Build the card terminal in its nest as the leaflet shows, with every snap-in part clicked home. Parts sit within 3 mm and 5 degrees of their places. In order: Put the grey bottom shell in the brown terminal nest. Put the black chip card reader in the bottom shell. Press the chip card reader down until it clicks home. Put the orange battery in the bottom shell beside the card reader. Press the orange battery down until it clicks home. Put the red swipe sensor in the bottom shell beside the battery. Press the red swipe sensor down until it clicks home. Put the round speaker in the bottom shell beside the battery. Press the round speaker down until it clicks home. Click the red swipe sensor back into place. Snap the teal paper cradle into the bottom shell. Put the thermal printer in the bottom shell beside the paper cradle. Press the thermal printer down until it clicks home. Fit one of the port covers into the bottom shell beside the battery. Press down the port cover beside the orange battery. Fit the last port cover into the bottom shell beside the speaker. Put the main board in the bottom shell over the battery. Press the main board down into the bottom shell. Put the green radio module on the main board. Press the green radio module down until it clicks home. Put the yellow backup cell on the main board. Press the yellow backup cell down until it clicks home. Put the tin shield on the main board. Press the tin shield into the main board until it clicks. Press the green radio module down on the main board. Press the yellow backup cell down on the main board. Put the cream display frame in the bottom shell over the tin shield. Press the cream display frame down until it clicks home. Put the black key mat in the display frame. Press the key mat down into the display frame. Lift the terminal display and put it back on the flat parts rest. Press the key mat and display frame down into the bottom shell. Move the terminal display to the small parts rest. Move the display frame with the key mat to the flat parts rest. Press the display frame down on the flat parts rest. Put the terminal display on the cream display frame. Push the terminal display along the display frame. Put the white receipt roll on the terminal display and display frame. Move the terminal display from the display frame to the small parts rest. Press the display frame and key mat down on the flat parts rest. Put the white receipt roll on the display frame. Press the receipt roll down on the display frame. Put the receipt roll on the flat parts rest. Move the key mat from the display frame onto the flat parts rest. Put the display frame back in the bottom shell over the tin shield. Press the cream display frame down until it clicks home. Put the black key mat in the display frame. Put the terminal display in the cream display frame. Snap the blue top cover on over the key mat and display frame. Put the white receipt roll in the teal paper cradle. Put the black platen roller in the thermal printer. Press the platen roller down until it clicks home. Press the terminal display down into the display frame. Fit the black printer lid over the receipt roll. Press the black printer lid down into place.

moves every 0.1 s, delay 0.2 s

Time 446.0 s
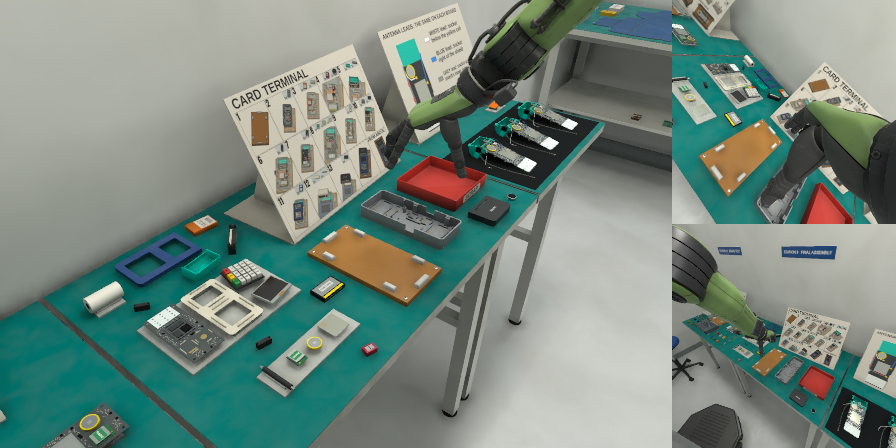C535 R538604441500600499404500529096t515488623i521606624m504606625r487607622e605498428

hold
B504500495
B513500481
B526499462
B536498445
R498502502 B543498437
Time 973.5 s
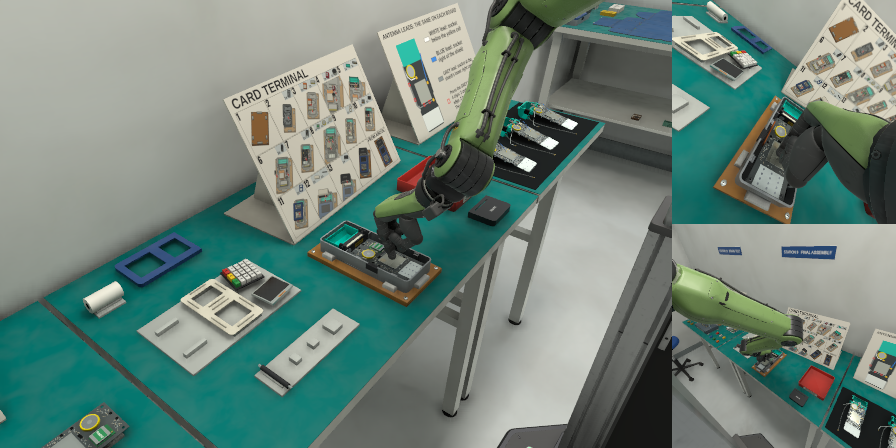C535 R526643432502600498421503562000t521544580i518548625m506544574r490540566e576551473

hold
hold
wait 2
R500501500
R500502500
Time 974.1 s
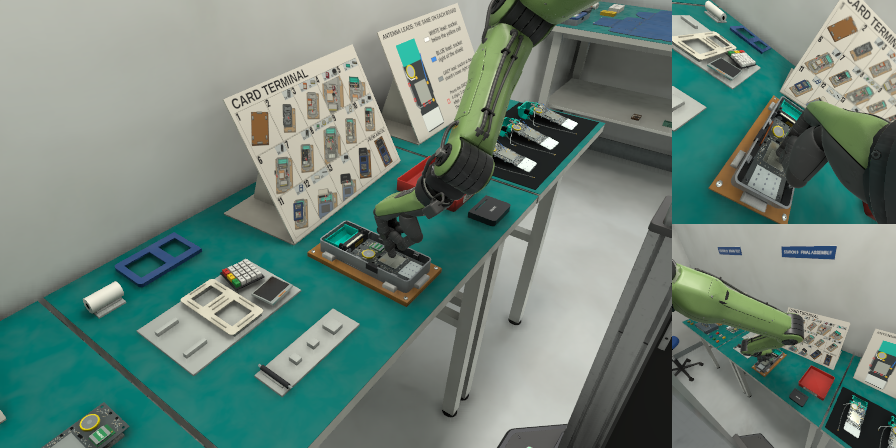C535 R526643433501600498421503562000t521544580i518548625m506544574r490540566e575550474

R500503500e500503500
R500504500e499504501
R500504500
R500503500e499504501
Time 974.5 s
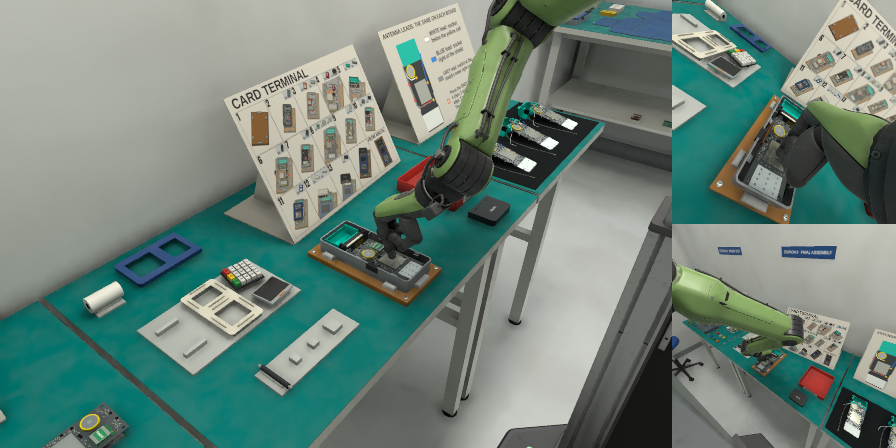C535 R526644433501600498421503562000t521544580i518548625m506544574r490540566e576551473

R500504500
R500505500i499501500
R499500500500500500500
hold
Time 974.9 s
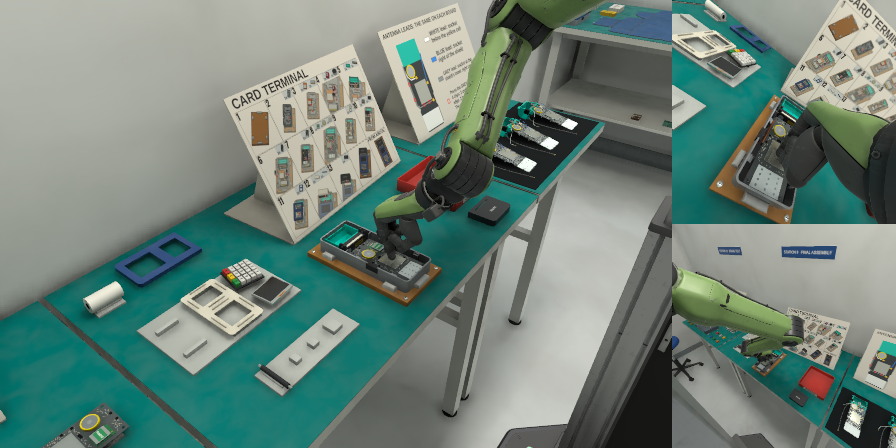C535 R526644433501600498421502562000t521544580i518547624m506544574r490540566e575552474

hold
hold
hold
R501499499
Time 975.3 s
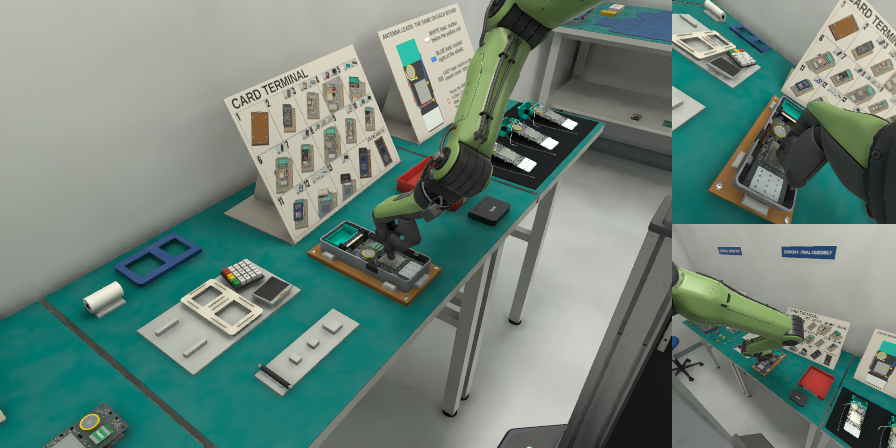C535 R525645434501600498421502562000t521544580i517546624m506544574r490540566e575552474

R500495500i500502501e501495500
R500491500e501491500
R500491500e501491499
hold
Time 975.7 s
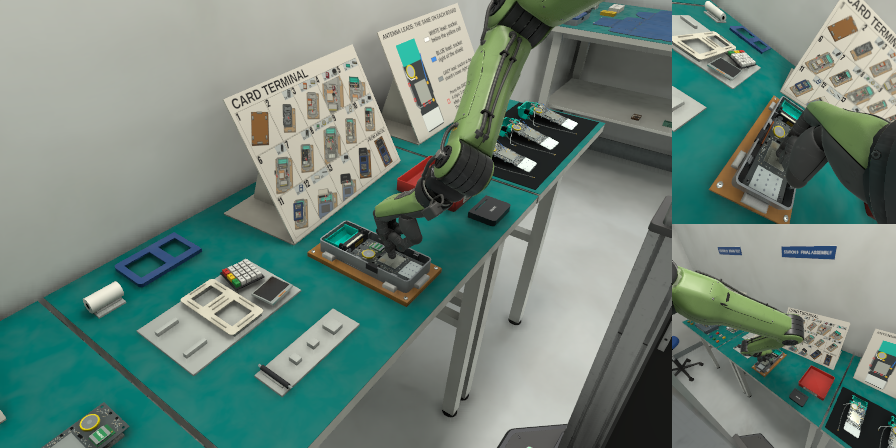C535 R525643433501600498421502562000t521544580i517547624m506544574r490540566e575551474

hold
hold
hold
R499500502
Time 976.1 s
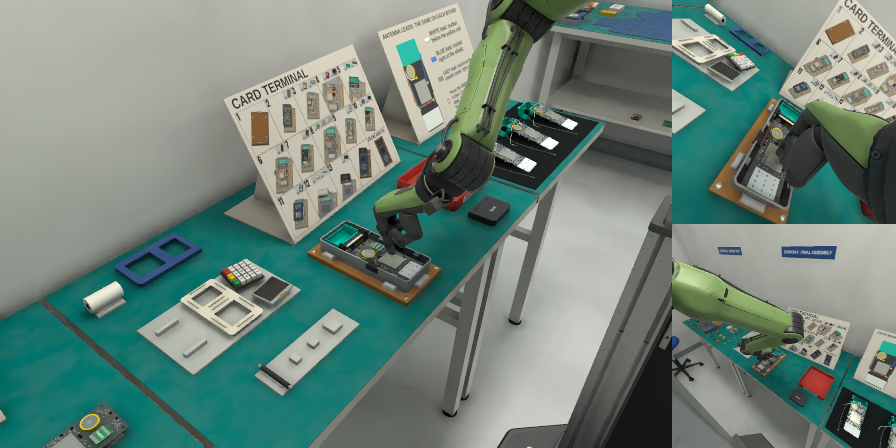C535 R526642433501600498421502562000t521544580i518548625m506544574r490540566e575549474

R499500503
R498500504
R498501504
R498501504500500500500
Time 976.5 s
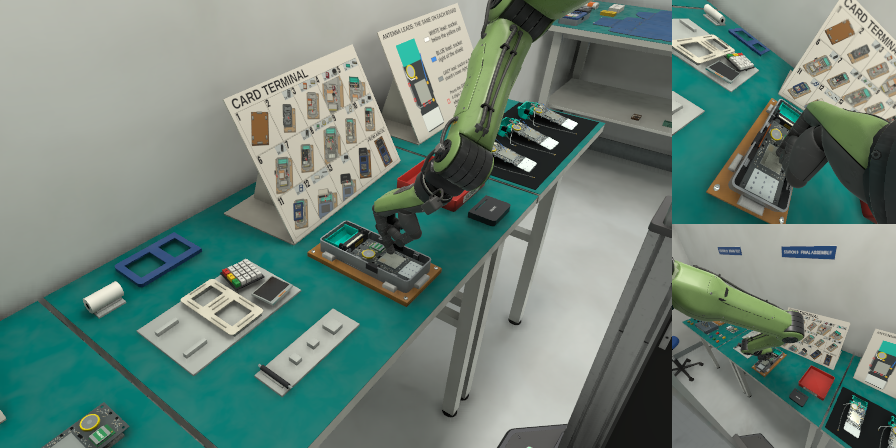C535 R525642434501600498421502562000t521544580i518548625m506544574r490540566e575549474

R498500504
R498500504
R498500505500500500500
R498500505
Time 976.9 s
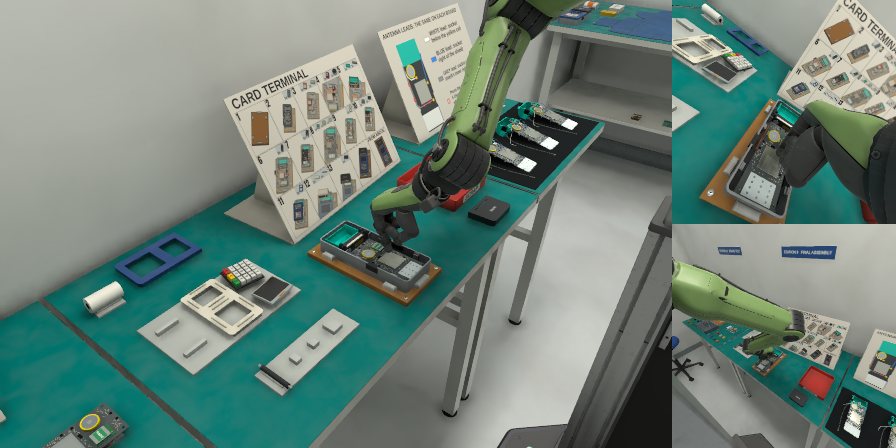C535 R524642436500600498421501562000t521544580i518548625m506544574r490540566e574548474

R497500504500500500500
R497500504
R498500504500500500500
R498500504
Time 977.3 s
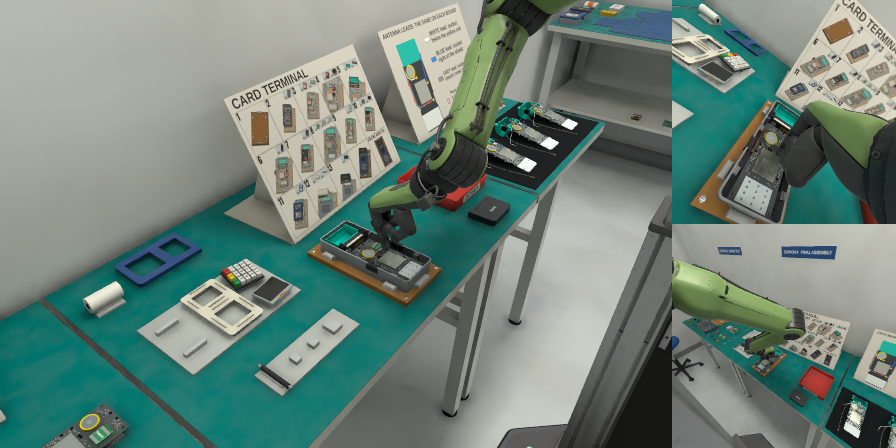C535 R523642438499600498421501561000t521544580i518548625m506544574r490540566e573546475

R498501503500500500500
R498501503
R498500504500500500500
R498500504
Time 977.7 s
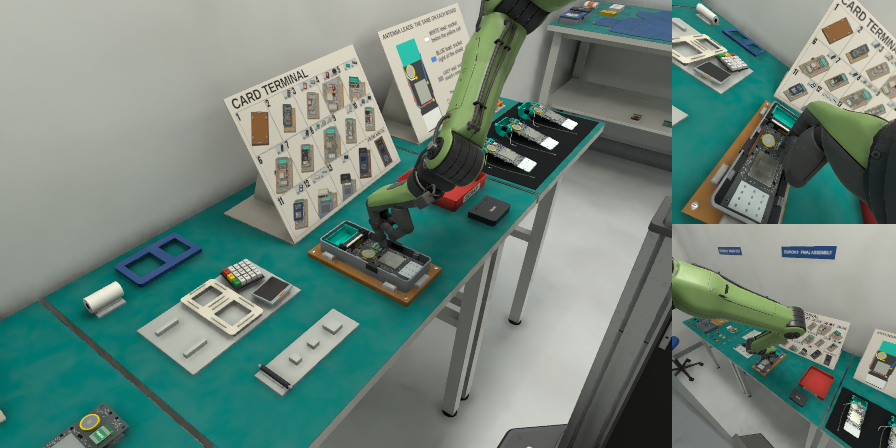C535 R522643439499600498421500561000t521544580i518548625m506544574r490540566e573546475

R498500504
R497500504500500500500
R497500504
R497500503500500500500
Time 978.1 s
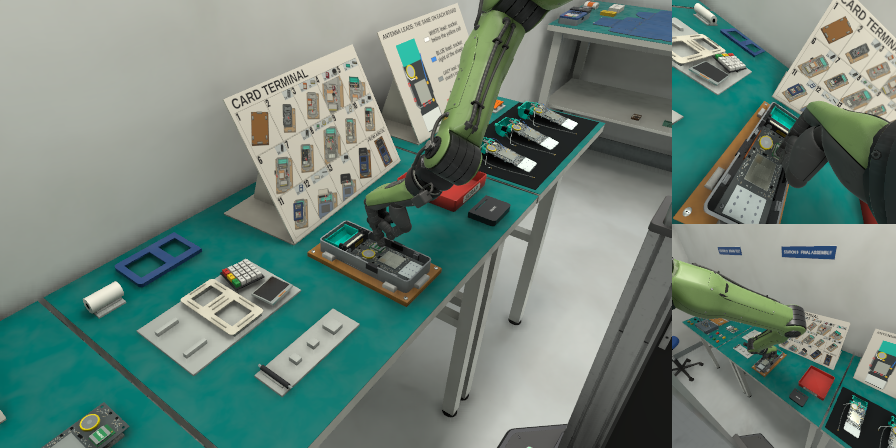C535 R521643441498600498421500561000t521544580i518548625m506544574r490540566e572545475

R498500503
R499500502500500500500
hold
R500500500
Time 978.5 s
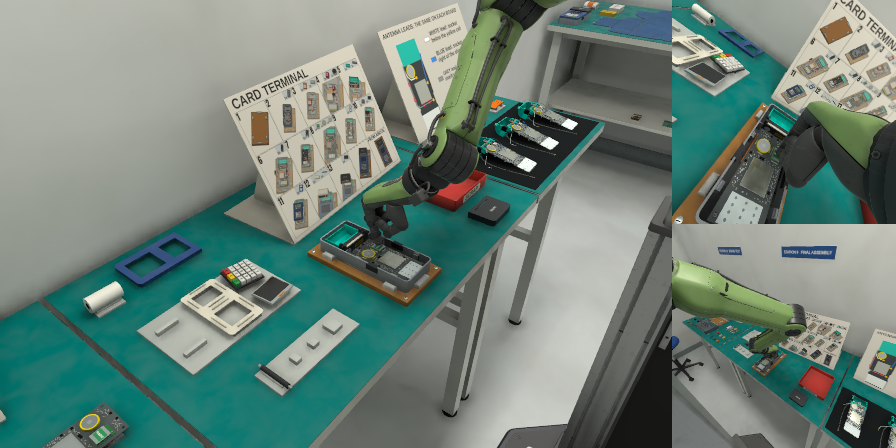C535 R520643442498600498421499561000t521544580i518548625m506544574r490540566e571544476

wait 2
R500501500
hold
R500502500
R500503500e500504500
R500504500e499505500
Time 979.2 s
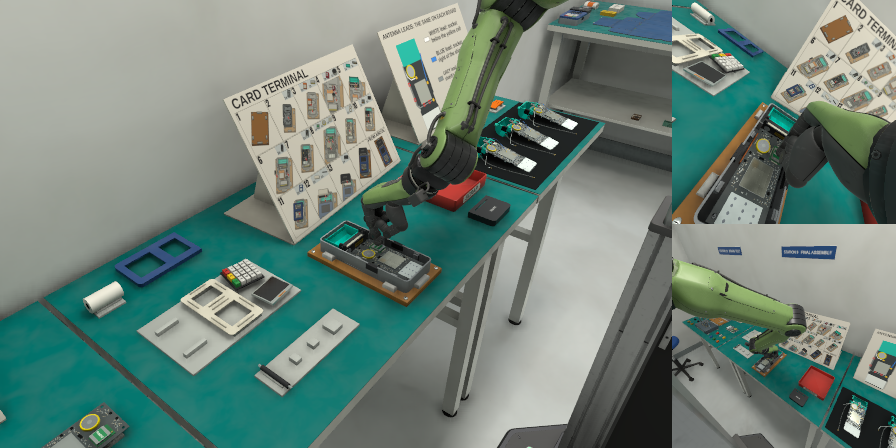C535 R520643442498600498421500561000t521544580i518548625m506544574r490540566e571544475

R500504500
R500505500e500505500
R499500500e500500500
hold
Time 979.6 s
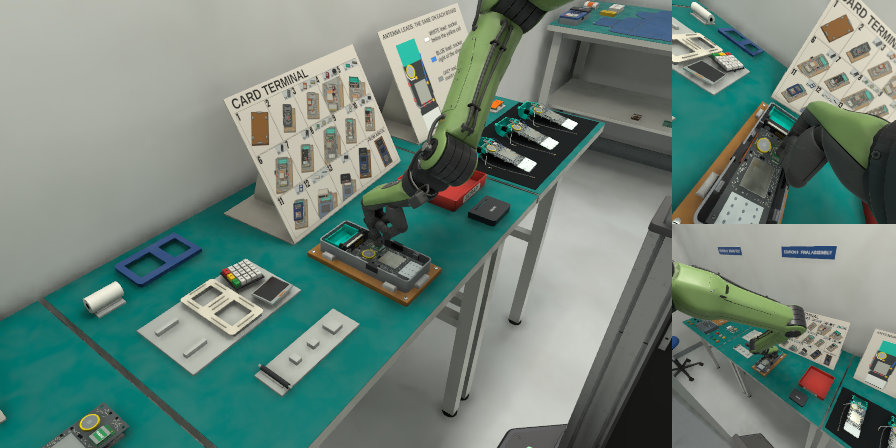C535 R520644442498600498421499561000t521544580i518548625m506544574r490540566e571545475

R499501500
hold
hold
hold
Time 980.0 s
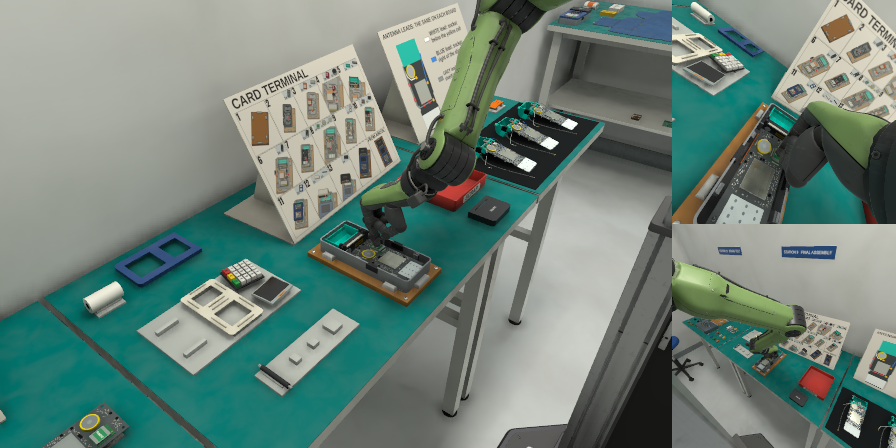C535 R520644442498600498421499561000t521544580i517548625m506544574r490540566e571545475

R500498500
R500496500
Re500497500
R501498500
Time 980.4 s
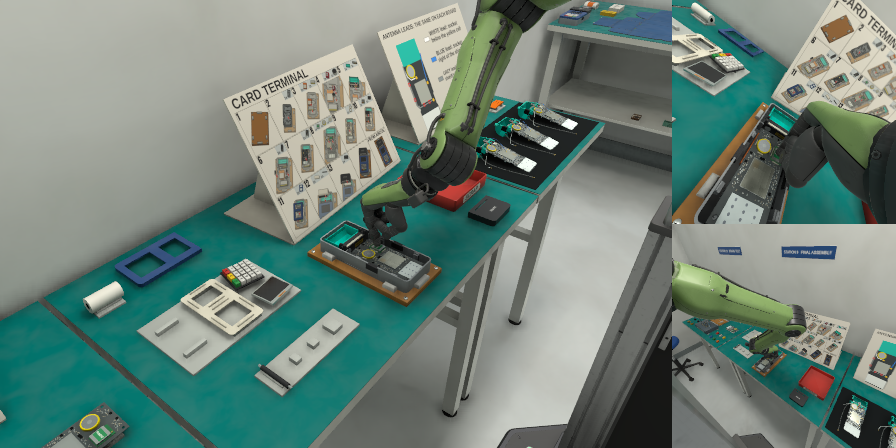C535 R520644442498600498421499561000t521544580i517548625m506544574r490540566e571545475

hold
hold
hold
R498500499
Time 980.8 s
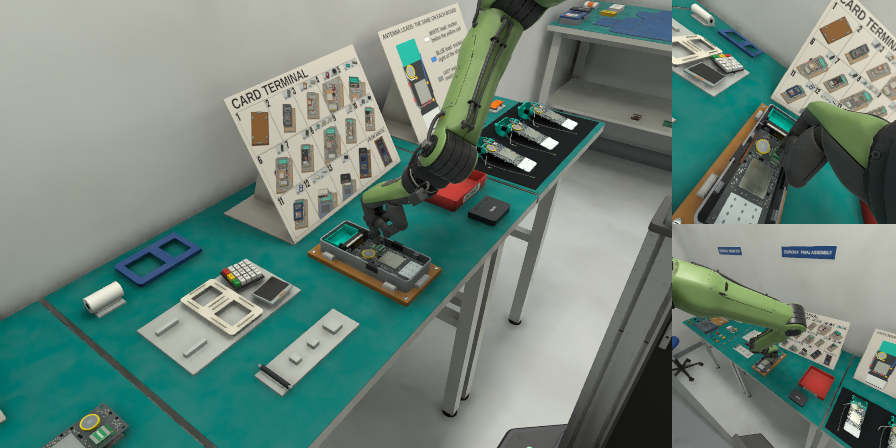C535 R520643442498600498421499561000t521544580i517548625m506544574r490540566e571544475

R497500497
R497500496500500501500
R497499496
R497499496
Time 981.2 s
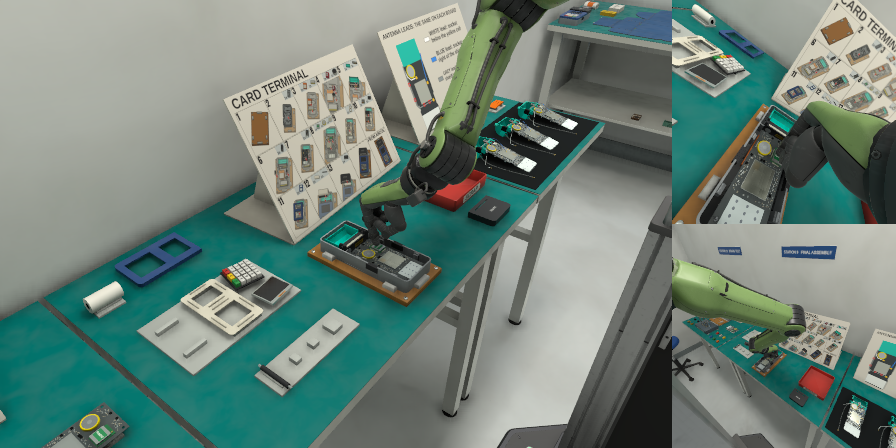C535 R519643442498600498421499561000t521544580i517548625m506544574r490540566e571544475

R497500496
R497500496
R497500497
R496500496
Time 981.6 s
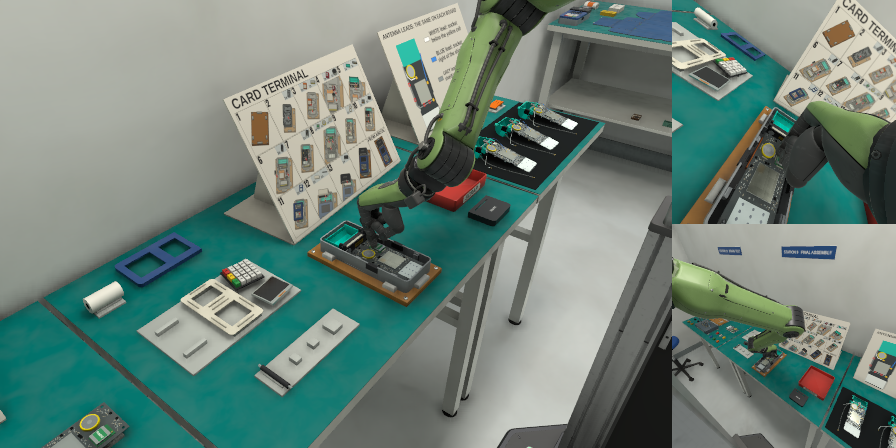C535 R518643440497600498421499561000t521544580i517548625m506544574r490540566e571546474

R496500496
R496500496
R497500497501500500500
R497500496
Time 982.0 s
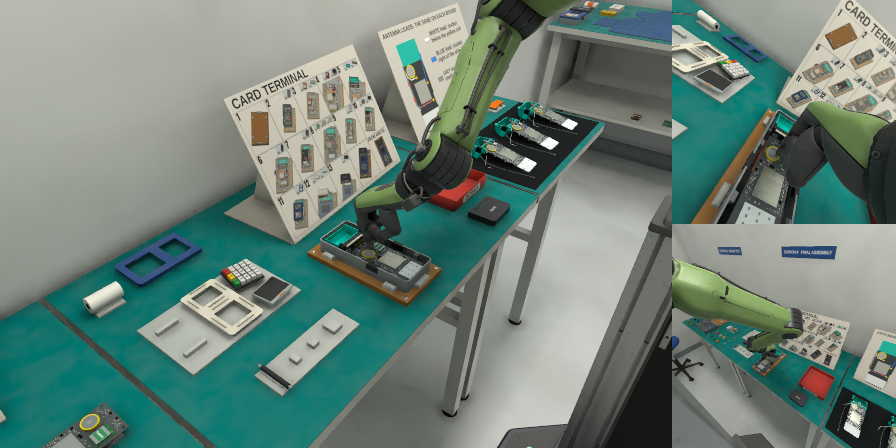C535 R516643439497600498421498561000t521544580i517548625m506544574r490540566e571547473

R497500496
hold
hold
hold
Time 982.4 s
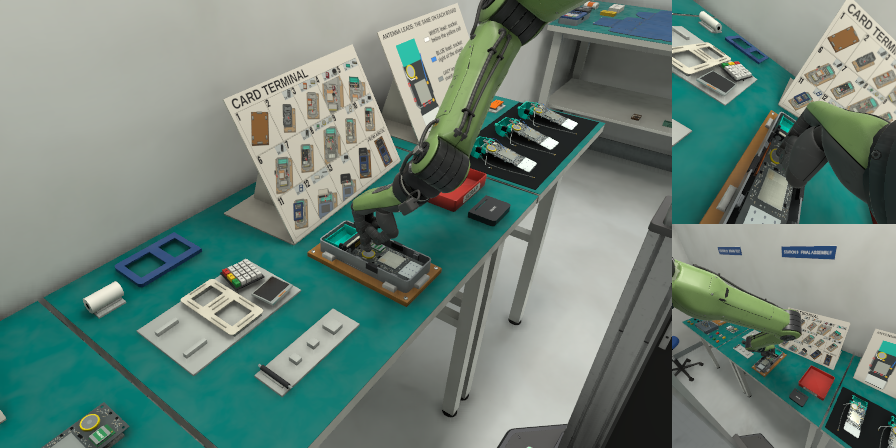C535 R515643437497600499421498561000t521544580i517548625m506544574r490540566e571549472

hold
R499501500
R499502500e499502501
R500503500
R500503500e499503501
R500504500e499504501
